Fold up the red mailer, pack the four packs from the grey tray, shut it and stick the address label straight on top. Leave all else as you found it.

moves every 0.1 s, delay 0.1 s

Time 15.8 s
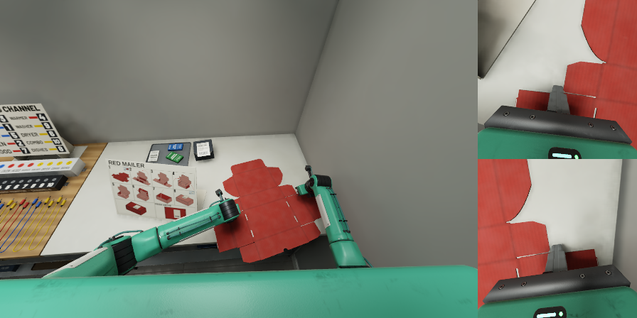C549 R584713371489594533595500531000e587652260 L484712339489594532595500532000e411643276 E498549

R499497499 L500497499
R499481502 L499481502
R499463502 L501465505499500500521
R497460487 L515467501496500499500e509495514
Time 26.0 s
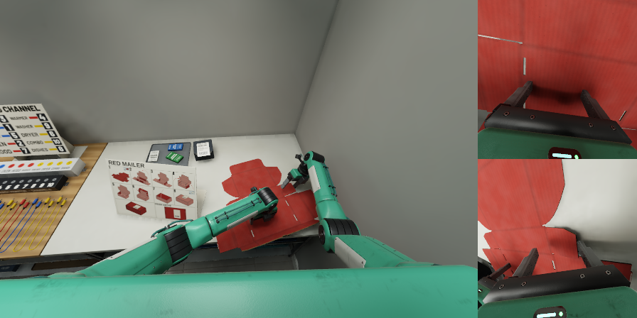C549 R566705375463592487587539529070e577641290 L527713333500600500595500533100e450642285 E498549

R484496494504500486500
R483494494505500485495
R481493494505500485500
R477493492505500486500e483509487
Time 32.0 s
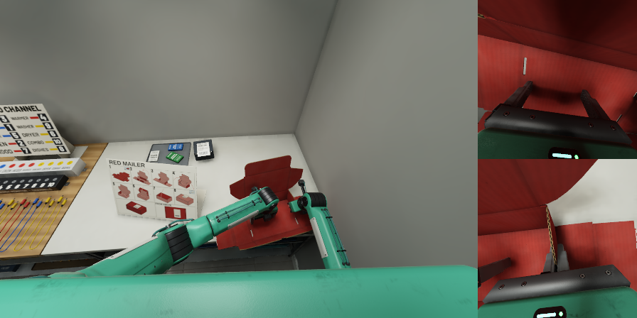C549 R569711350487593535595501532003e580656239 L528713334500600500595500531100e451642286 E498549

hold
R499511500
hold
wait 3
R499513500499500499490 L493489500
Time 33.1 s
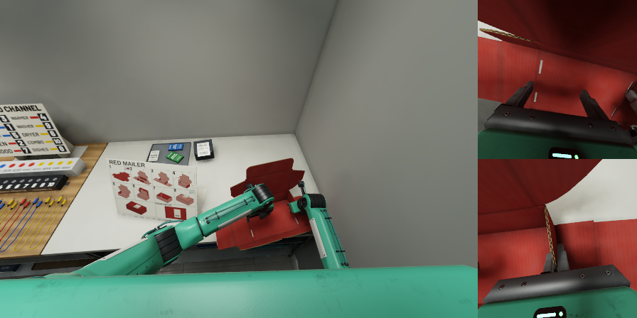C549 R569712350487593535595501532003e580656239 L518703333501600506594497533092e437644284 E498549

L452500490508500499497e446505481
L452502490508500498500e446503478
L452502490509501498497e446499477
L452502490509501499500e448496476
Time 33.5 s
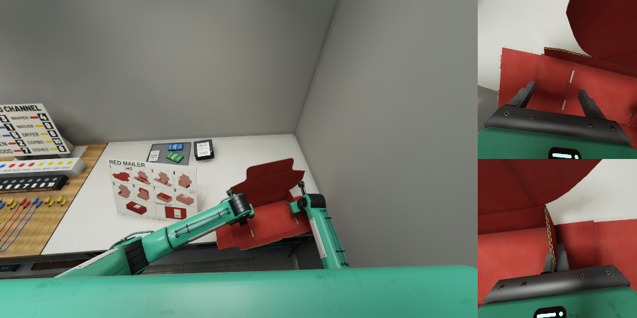C549 R569712350487593535595501532003e580656239 L497703328504598520594490531086e413645275 E498549

L453502493508500499496e451492477
L455502505508500499500
L460502520508501500500
L471501535507501501500
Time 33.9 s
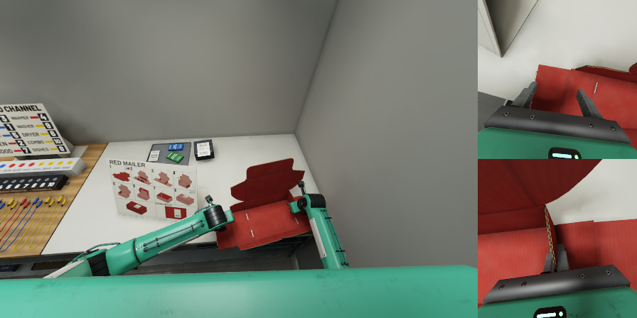C549 R569712350487593535595501532003e581656239 L478703330505595532595485529082e395641267 E498549

L482501543505500501525
L496503531502501498500e500495513
L507504513499501495514
L511503496492501494500
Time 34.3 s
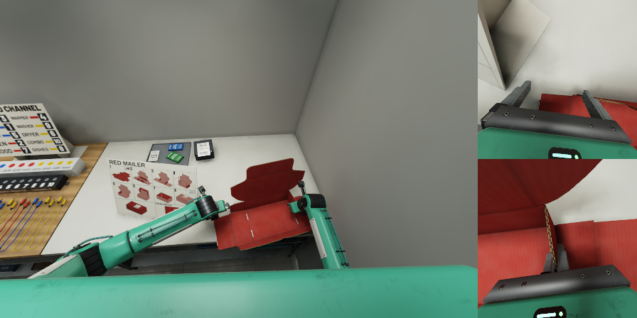C549 R569712350487593535595501532003e581656238 L473704342507593536595482527107e394639271 E498549

L513502486485501493504
L515502482482501493500
L517502480483501494500
L521502479
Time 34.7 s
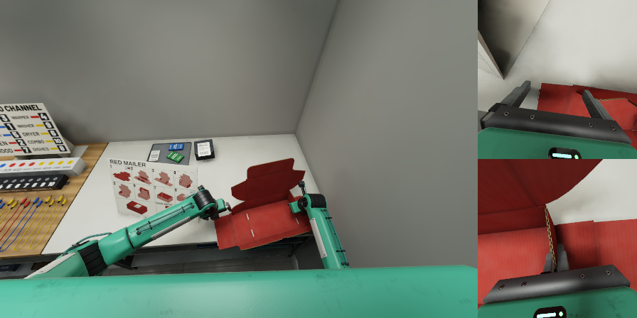C549 R570712350488593535595501532003e581656239 L477704335517597514593479531108e395638273 E498549

L526502479499500500500
L531502483502499504500e520510500
L533502490502499508500
R499515500 L534498498502499511500
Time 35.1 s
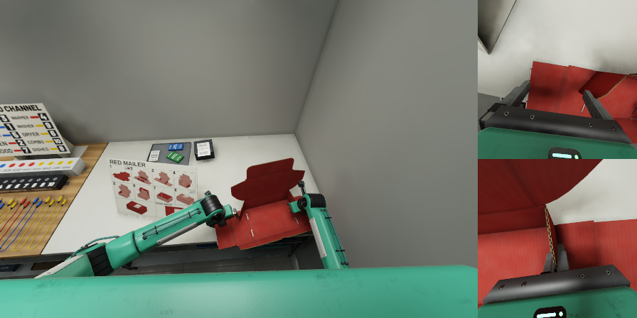C549 R569712350487593535595501532003e581656239 L488704328514598515593482531110e401642273 E498549

L532495502501498513500
L529494506501498513500
L525495510502498511500
L521497515505499507500
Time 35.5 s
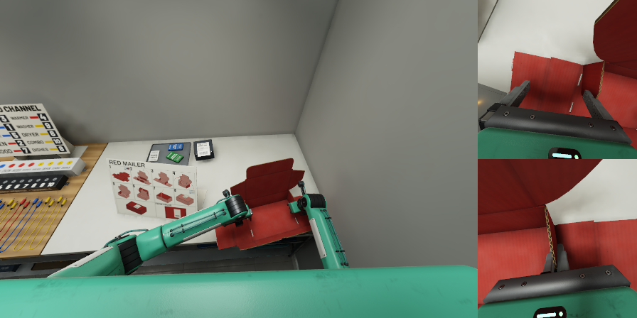C549 R569712350487593535595501532003e580656239 L500702330495598517594499533110e419644280 E498549

L518499519507500504500
L513500523507500503500e517495513
L510499524506500502500e513494513
L505500516
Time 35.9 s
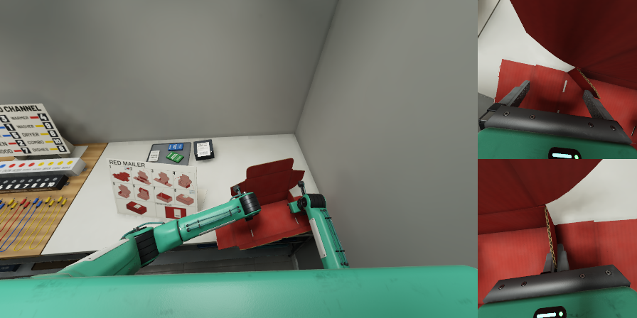C549 R569712350487593535595501532003e580656239 L505702339490596527594501533110e428642286 E498549

hold
hold
hold
hold
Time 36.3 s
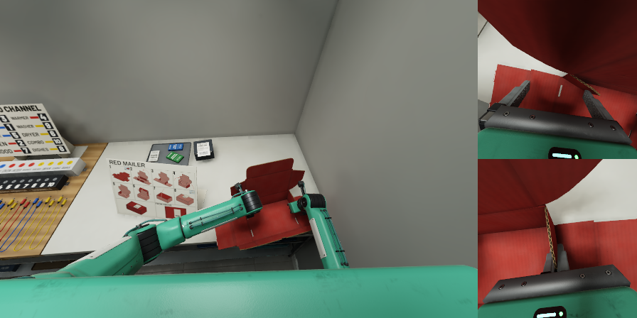C549 R569712350487593535595501532003e580656239 L506701340490596527594500533110e428642286 E498549

hold
L501502503
hold
hold
hold
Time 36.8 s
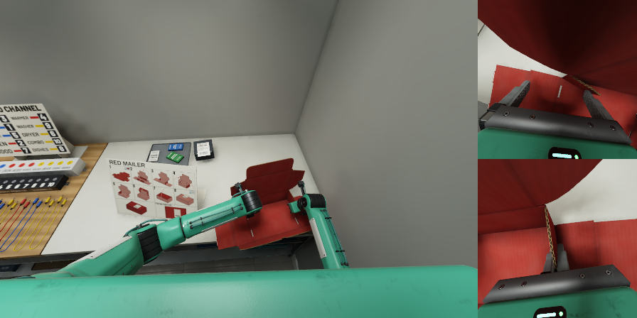C549 R569712350487593535595501532003e580656239 L506702341490596527594500533110e428642286 E498549

L488495484495503496500
L477489468489504493500
L479486466489497493497
L489485471491489495495e485505485
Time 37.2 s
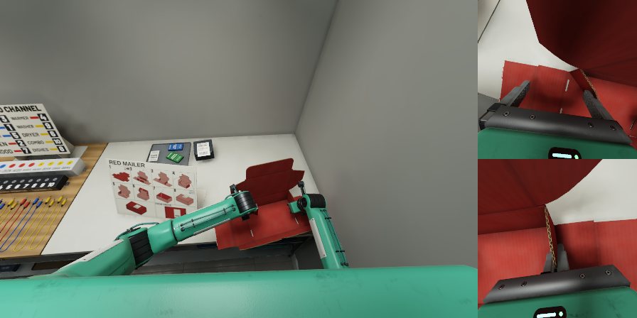C549 R569712350487593535595501532003e580656239 L500699332497598518595497531110e418643281 E498549

L496486476492484498500e496506488
L500487480493483499500e503507488
L502487482494483499500e505507487
L501487481495483499495
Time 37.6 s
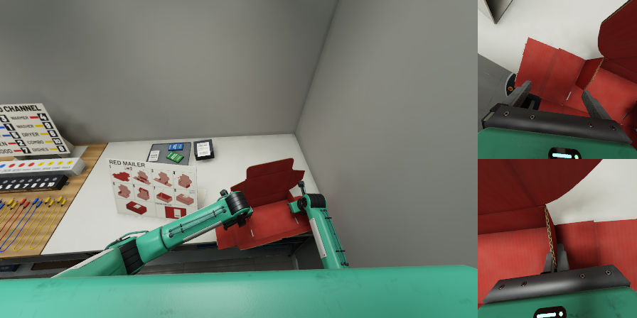C549 R569712350487593535595501532003e580656239 L498693322499600509587497550105e417645277 E498549

L501487482495483499500
L502489481495483499500
L505494475497483499500
L508498470499483500500
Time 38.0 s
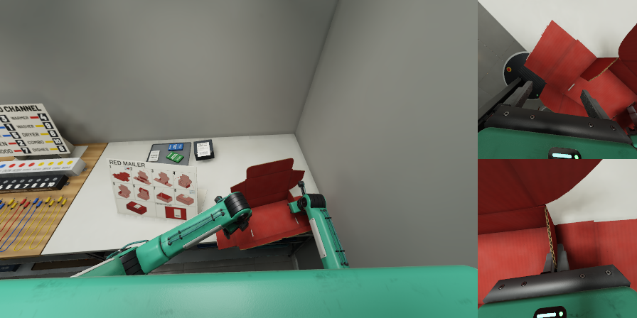C549 R569712350487593535595501532003e580656239 L499688314500600501571499570100e419649270 E498549

L509501467499483500500e508510473
L509501467499483500500e507509472
L508501466500483500500e508509470
L509501467500483500500e509508468
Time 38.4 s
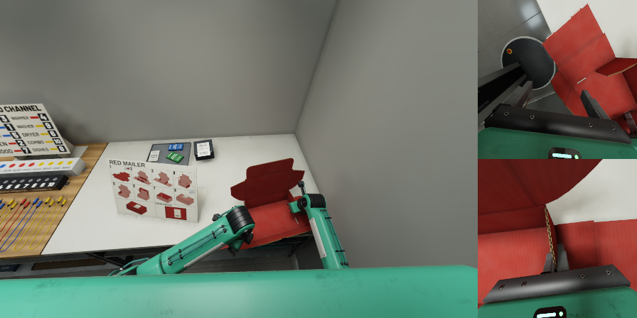C549 R569712350487593535595501532003e580656239 L503687297500600500547500588100e424654254 E498549

L509502467500483500500e510507467
L508502468499483501500e510505468
L508506472499483501500
L509511478500483500500
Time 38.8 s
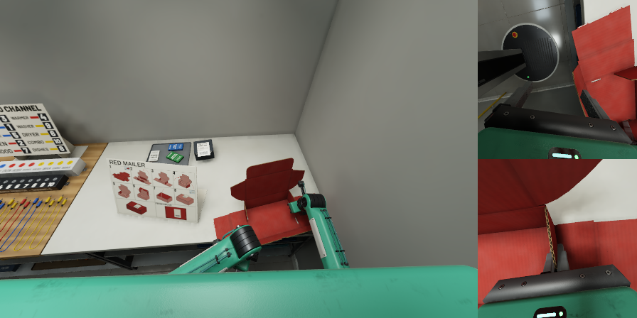C549 R569712350487593535595501532003e580656239 L507688283500600500523500597100e428657240 E498549

L509518487500484500500
L508524495500483500500
L508527502500483500500
L507526507500483500500e520500476
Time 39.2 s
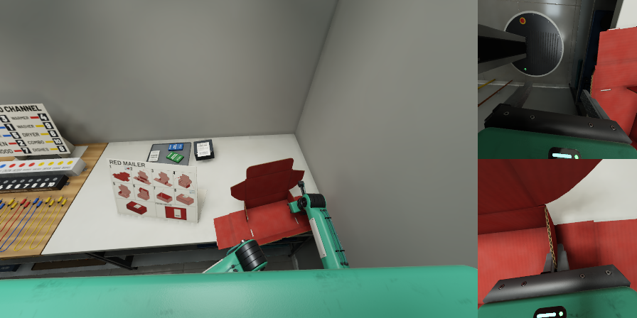C549 R569712350487593535595501532003e580656239 L510695277500600500500500600100e431657232 E498549

L504520517500483500500e530499473
L501513527500484500500e535498478
L496503530500490500500e528498491
L492496528e513500505
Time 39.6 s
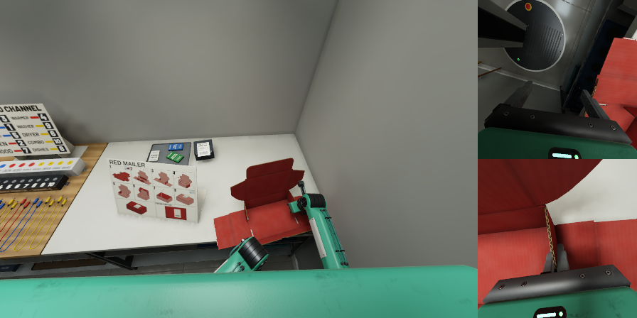C549 R569712350487593535595501532003e580656239 L512704284500600500475500597099e443657223 E498549

L493496527
L497495525
L504493524
L511492522
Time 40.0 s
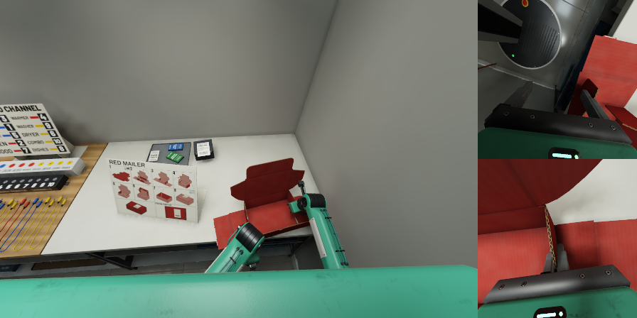C549 R569712350487593535595501532003e580656239 L510701295500600500472500596100e449657228 E498549

L520492519
L525494516e519497520
L527495511e513497522
L525498506e506498522
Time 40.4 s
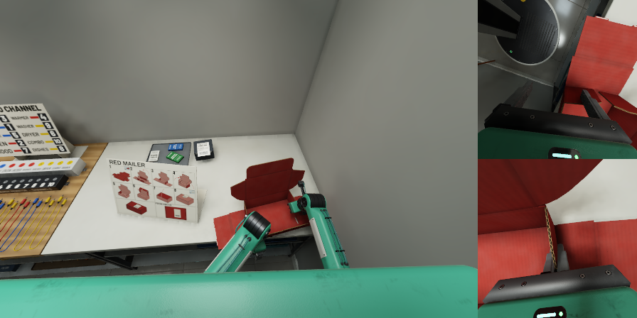C549 R569712350487593535595501532003e580656239 L518699303500600500472500596100e456656237 E498549

L516500503e496500520
Le488501519
L501501501500501499475e486501517
L507503504e500499510
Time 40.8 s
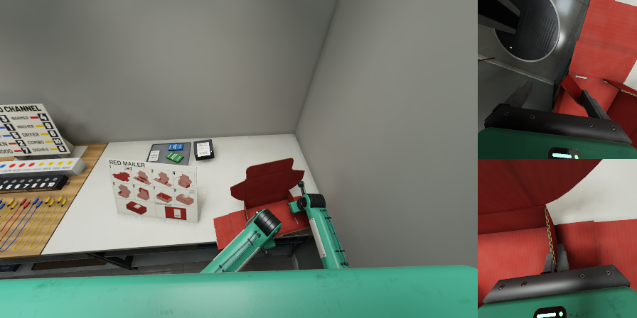C549 R569712350487593535595501532003e580656239 L524698303499600500472500596099e453656246 E498549

L515505508499500500460
L515506511499500500473e511496513
L511507512500500500468e505497515
L505506513e501498514
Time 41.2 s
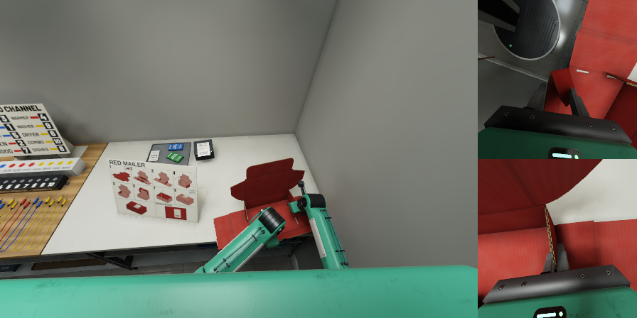C549 R569712350487593535595501532003e580656239 L528700306500600500473500596048e457655249 E498549

L501505515e498498515
L500503510e497499510
L500502504
L500501501500500500497
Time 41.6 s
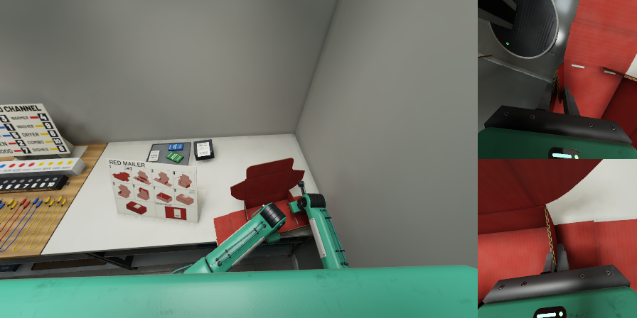C549 R569712350487593535595501532003e580656239 L530702311500600500472500596023e457654255 E498549

L500500501500500500496
L499500501500500500532
L490498503
L479495503500500500540
